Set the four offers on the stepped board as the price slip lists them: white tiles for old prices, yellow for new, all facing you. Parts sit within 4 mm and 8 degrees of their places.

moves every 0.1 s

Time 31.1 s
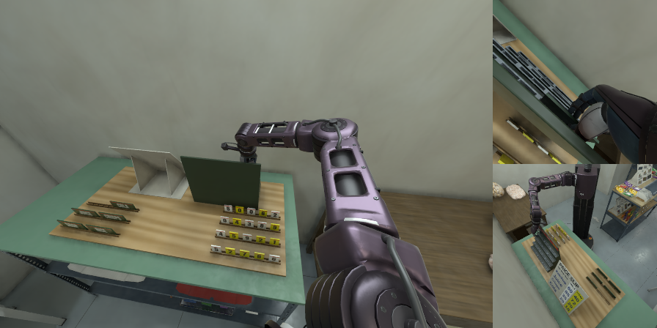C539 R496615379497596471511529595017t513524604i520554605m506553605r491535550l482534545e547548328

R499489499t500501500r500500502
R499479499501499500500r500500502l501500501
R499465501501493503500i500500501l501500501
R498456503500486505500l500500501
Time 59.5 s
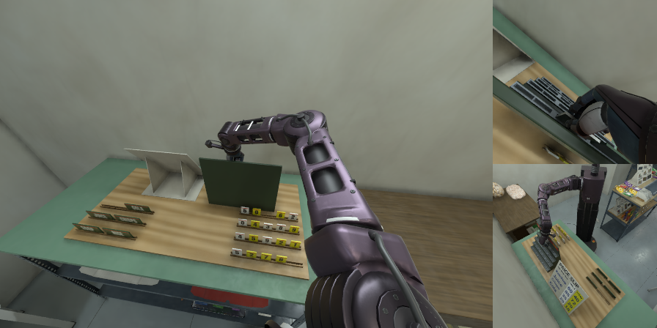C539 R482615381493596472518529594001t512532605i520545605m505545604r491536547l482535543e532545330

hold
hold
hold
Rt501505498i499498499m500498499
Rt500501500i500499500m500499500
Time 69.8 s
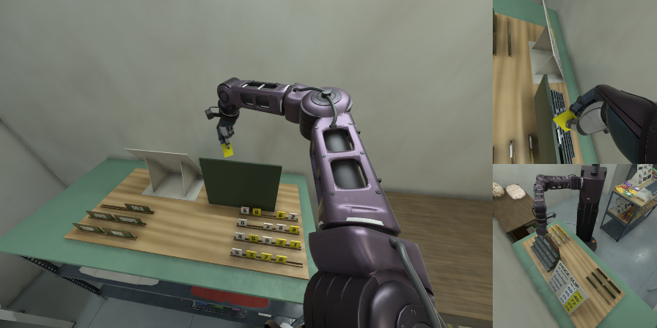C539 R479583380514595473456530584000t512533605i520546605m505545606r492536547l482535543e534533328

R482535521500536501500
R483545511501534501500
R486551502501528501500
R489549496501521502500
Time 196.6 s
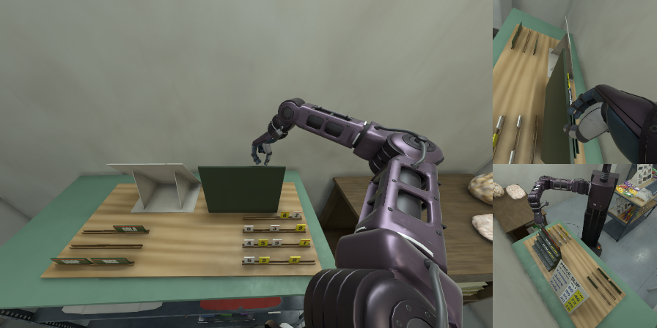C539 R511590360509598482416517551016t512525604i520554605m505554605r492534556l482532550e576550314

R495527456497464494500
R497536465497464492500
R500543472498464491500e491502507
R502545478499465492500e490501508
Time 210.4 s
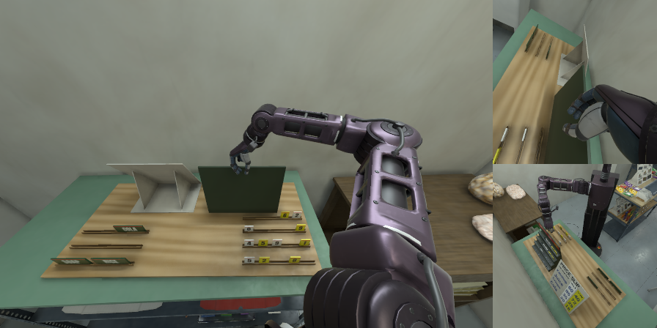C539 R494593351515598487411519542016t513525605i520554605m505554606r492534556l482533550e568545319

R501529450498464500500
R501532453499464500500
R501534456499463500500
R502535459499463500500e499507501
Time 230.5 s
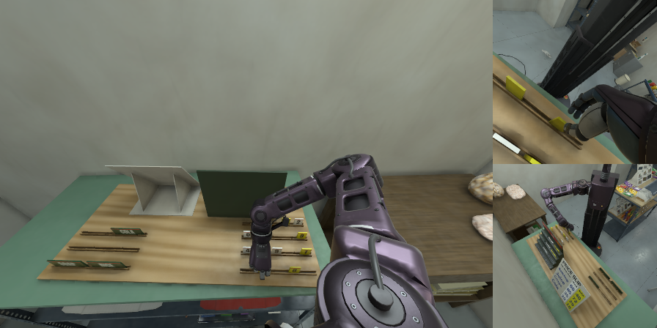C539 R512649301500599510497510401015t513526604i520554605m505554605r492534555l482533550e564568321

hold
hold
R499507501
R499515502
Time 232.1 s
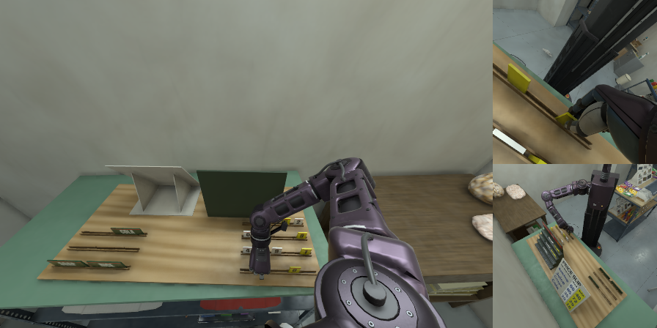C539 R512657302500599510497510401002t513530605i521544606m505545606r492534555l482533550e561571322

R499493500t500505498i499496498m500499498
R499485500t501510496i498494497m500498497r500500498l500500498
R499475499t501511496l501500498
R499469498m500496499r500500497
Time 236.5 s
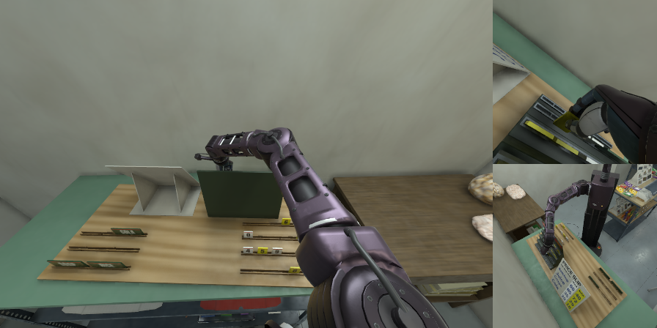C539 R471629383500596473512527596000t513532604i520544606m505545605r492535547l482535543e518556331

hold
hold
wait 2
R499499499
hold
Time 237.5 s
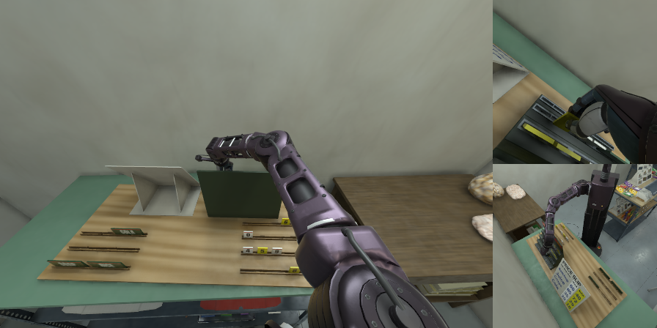C539 R471630385500596474512526596000t512532604i521543605m505546605r491536547l482535543e516558331

R500501504
R499502504500500501500
R499502504
R500503502
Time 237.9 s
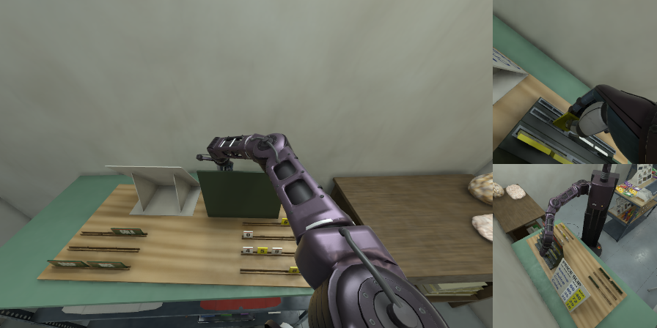C539 R471631387498597474511526596000t512532604i521543605m505546605r491536547l482535543e515560330

R500504500
R500505499
R500505498
R500505498
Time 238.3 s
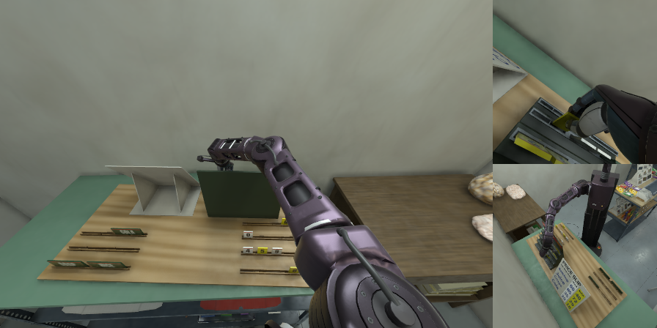C539 R471634387498597474511526596000t512532604i521543605m505546605r491536547l482535543e514561330

R500505498e497500499
R500505499
R499504499
R500504499
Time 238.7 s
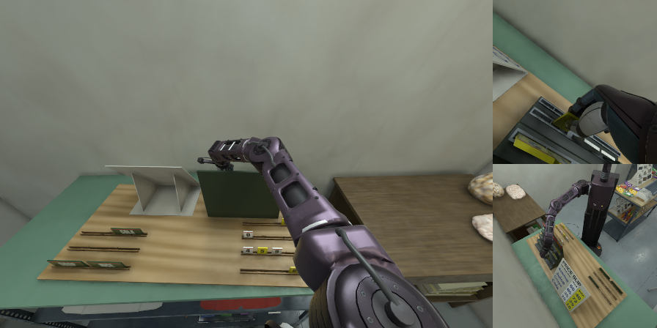C539 R471636387498597474511526596000t512532604i521543605m505546605r491536547l482535543e513562330

R500503497
R500503494
R501504493
R501504493
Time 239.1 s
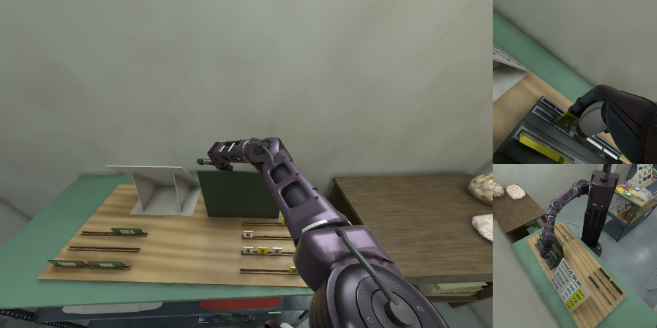C539 R471637387498597474511526596000t512532604i521542605m505545604r491536547l482535543e513562330

R500503493
R499502493
R499502494t502510497m500498500
hold
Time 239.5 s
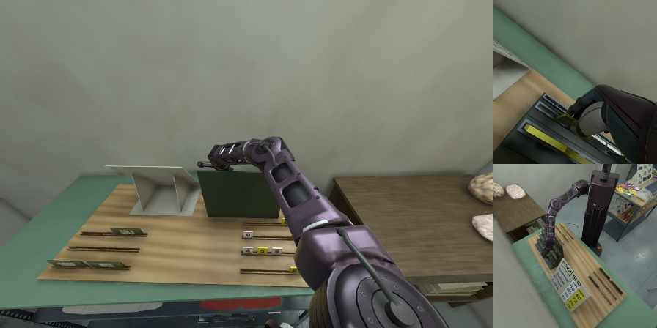C539 R470638384498597474511526596000t513531604i521543605m505545605r491536547l482535543e514562330

hold
hold
R500499498
Rt502510497
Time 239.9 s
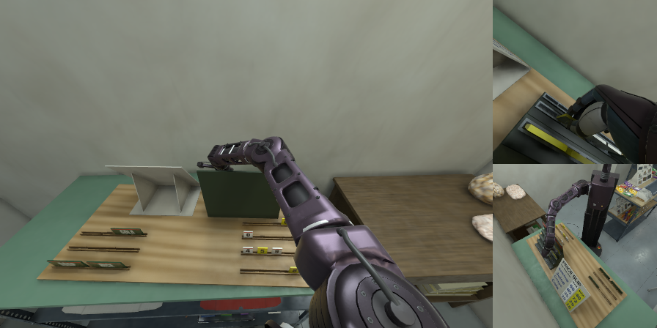C539 R471638384498597474511526596000t513531604i521543605m505545605r491536547l482535543e514562330

Rt501504499i499497499m500499500
Rt500499500i500501500m500501500
Rt500498500i500503500m500503500
Rt500496500i501505500m500505500
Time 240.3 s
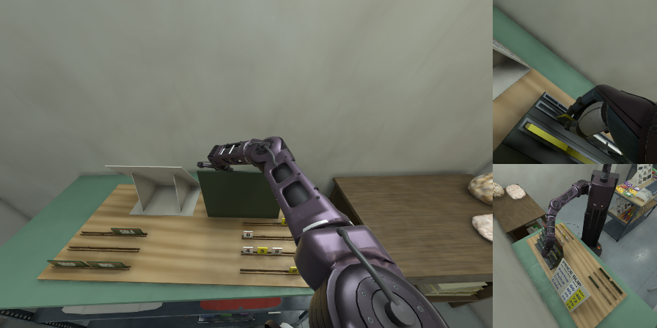C539 R471638384498597474511526596004t513529605i521544605m505546605r491536547l482535543e514562330

Rt500494499i501511500m500507500r500500501l500500501
Rt500496500i499508500r500500503l500500503
Rt500499500r501497504l501497503
Rr500498505l500499503
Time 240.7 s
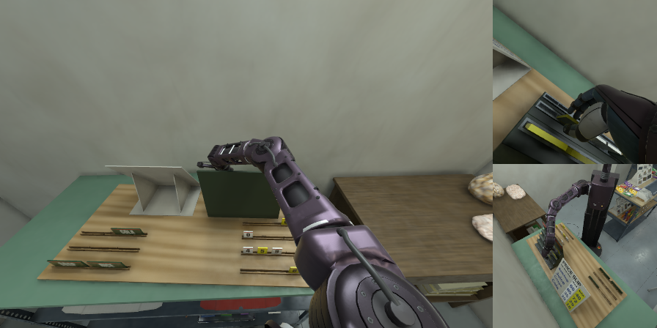C539 R471638384498597474511526596016t512524605i520553605m505553605r492535550l482534545e514562330

R500492499r500500503l501498503
R500482499r500500503
R500467500500499501500l501499502
R501454501500498501500r500500502
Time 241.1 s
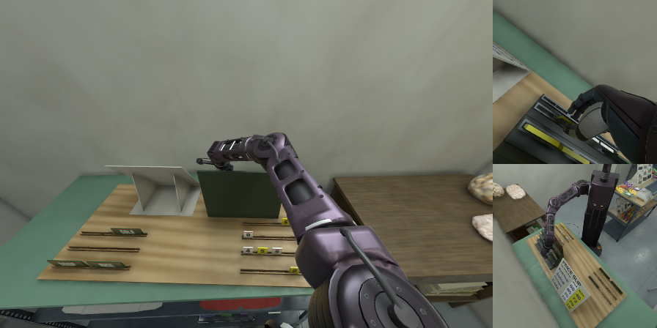C539 R471634384498597474511526596016t513525605i520554605m505553605r492534554l482532548e517558331

R502442502499496502500
R505434501499494502500r500500501l500501501e518465499
R508430497499491503500e523464498
R511430493499488503500e527466496
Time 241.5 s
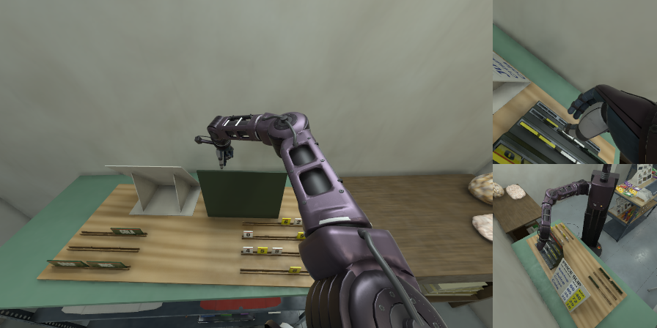C539 R472608385497596473503527596016t513525605i520554605m505553605r492534555l482533550e524544330

R517435482498482503500e538471494
R523443471499475503500e550477491
R529459458499468503500e561487487
R534477449499464503500e565499484
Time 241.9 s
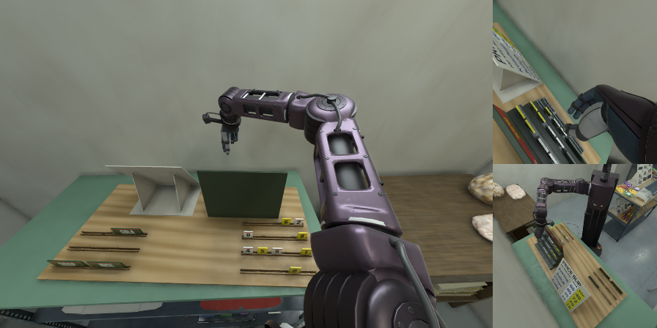C539 R481586376502596472472527592016t513525605i520554605m505553605r492534555l482533550e543535327

R535495446499462502500
R535507446499462502500
R535518448499461501500
R534524452499461501500t500499500i500501500m500501500
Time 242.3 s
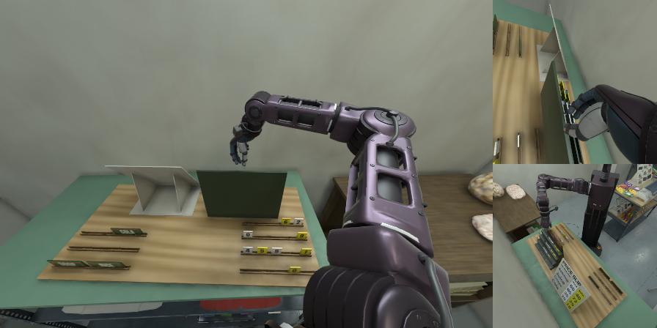C539 R493586358511596475435526571016t513525605i520554605m505553605r492534555l482533550e565542320

R533530456499461500500
R532533461499462500500m500501500
R531536466499462500500
R531538471499461499500
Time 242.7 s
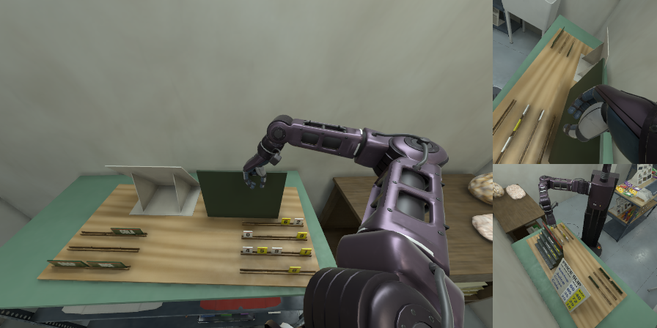C539 R508599341522596485406525523017t513524605i520555605m505554605r492534555l482533550e578552312

R529538475500461499500
R528538478500462499500
R526538481501462500500
R525537483501462500500
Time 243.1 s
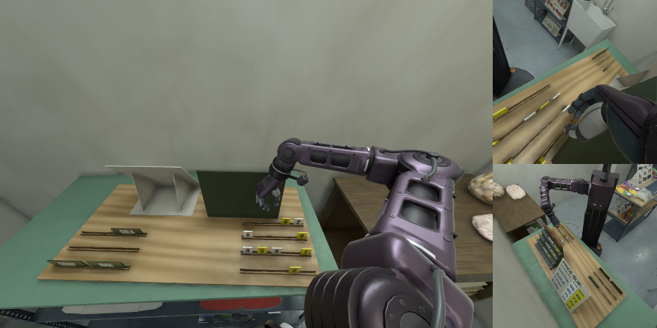C539 R520614333527596499407526474018t513524605i520555605m505554605r492534555l482533550e584557307

R523534486501462501500
R522532488501462501500
R520530490501461502500
R519529491501461502500
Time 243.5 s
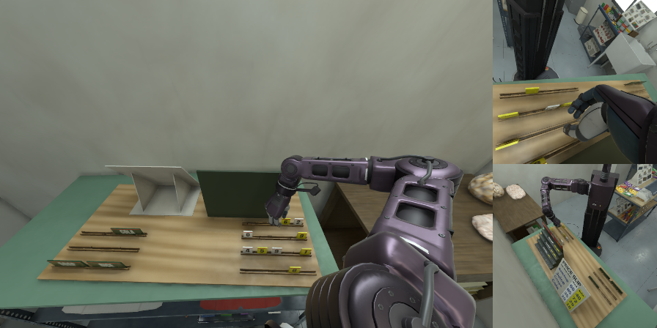C539 R527626329523597512427525436018t513524605i520555605m505554605r492534555l482533550e584558306

R518528493501462502500
R517527494500462503500
R515526496499464503500
R512525497499468503500
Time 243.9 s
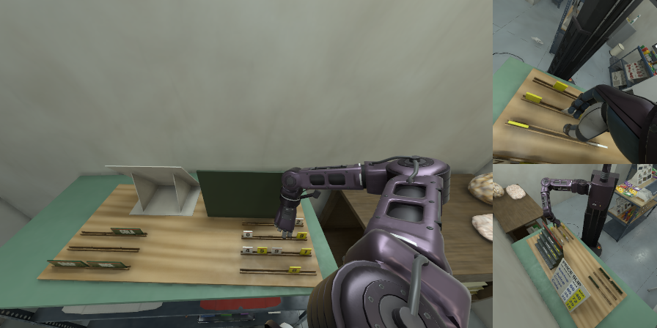C539 R535638327509597522473523407018t513524605i520555605m505554605r492534555l482533550e583559308

R509523498500475502500
R505520498500483501500
R503513499500491500500
R501506499500497500500
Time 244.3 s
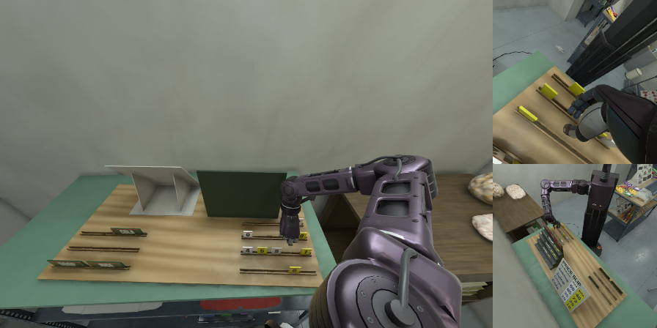C539 R538646326501597522497522403018t513524605i520555605m505554605r492534555l482533550e580561311

R500501499
hold
hold
hold
hold
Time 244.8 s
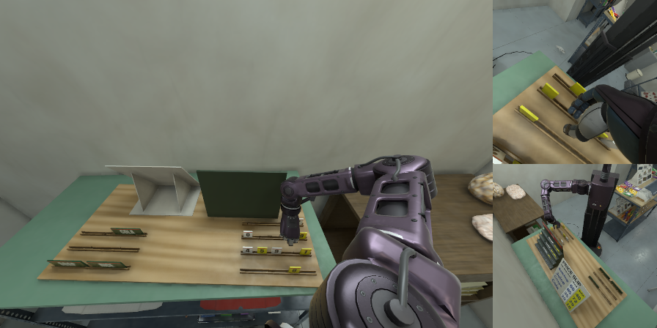C539 R538647326501597522498522403018t513524605i520555605m505554605r492534555l482533550e580561311

B496495500
B489484500
B482473500
B479470499
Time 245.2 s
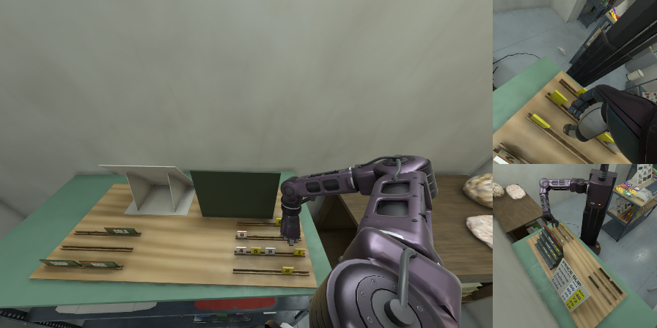C539 R539647326501597522498522403018t513524605i520555605m505554605r492534555l482533550e579561310

B483477499
hold
hold
hold
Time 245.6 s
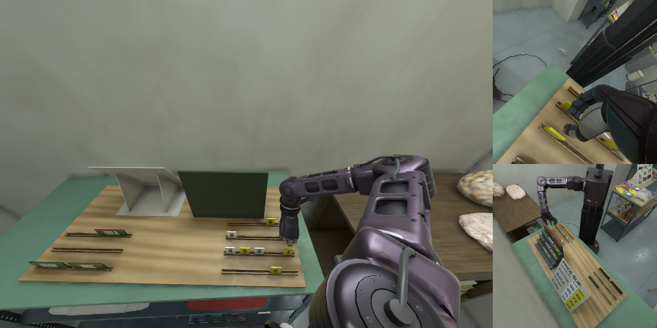C539 R537646326501597523498523403018t513524605i520555605m505554605r492534555l482533550e579561311

hold
hold
hold
hold
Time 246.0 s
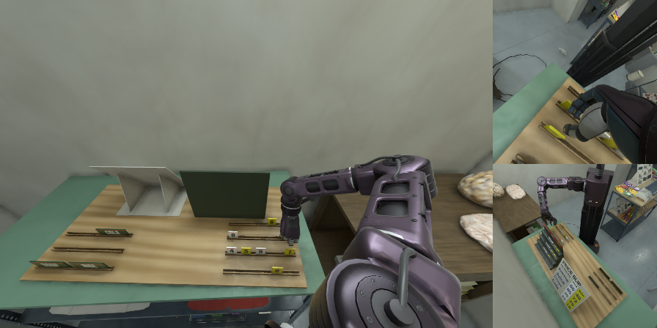C539 R538647326501597522498522403018t513524605i520555605m505554605r492534555l482533550e579561310

R497499499
hold
hold
hold
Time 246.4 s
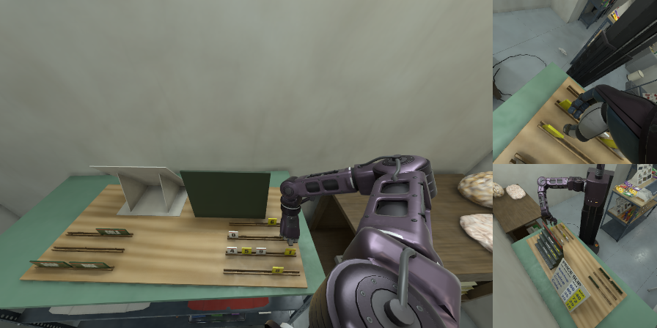C539 R538647326501597522498522403018t513524605i520555605m505554605r492534555l482533550e580561311

R501501507496500500500
R501504513492500500500
R500514516491500500500
R500524513492500501500
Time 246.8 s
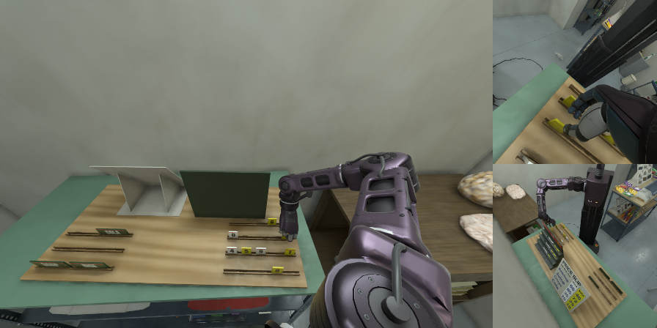C539 R538650331501599513498513401018t513524605i520555605m505554605r492534555l482533550e575562315

R500525507
R500520502
R500510499
hold
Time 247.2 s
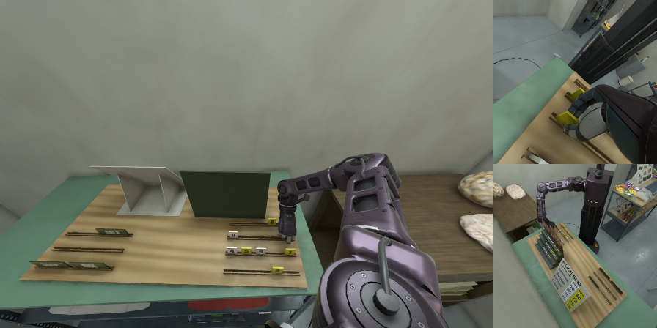C539 R538657332500599510497510401018t513524605i520555605m505554605r492534555l482533550e570565318

R499500499
Rt500506500i500495500m500495500
hold
Rt500505500i500495500m500495500
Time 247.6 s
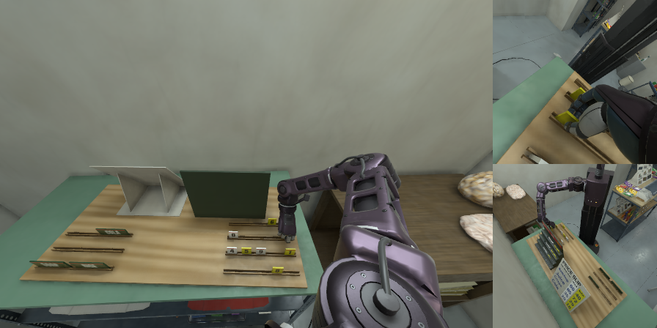C539 R538657332500599510497510401009t513529605i520550605m505550605r492534555l482533550e570565318

Rt500505500i500495500m500495500
Rt500505500i500495500m500495500
Rt500505500i500495500m500495500
R500498500t500501500i500495500m500499500
